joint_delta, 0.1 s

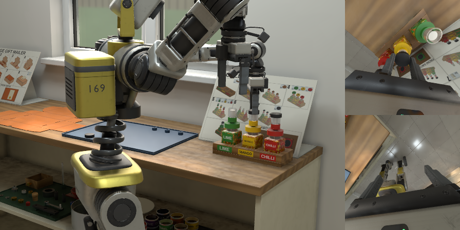R joints -18 130 47 131 -46 81 -119, 277 -197 1179, 0 0 -100, 0 -100 0, 110. L joints 85 24 -81 70 -97 95 25, 545 131 1026, 2 0 -100, 36 93 0, 38. Torso joints 475. Base. Camera -405 -1454 1427, 37 90 -23, 93 -37 1

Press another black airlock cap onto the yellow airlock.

R503499502499503503500500 L503498498499505509502514 T499 B500500500
